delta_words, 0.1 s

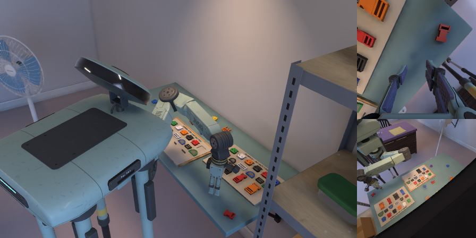R 163 975 947, -1 100 1, -39 0 -92, 44. Base. Camera 1042, 0 55 83, 100 0 0

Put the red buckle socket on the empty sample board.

R right 28 down 8 near 53 cw 6 tipright 1 B500500500
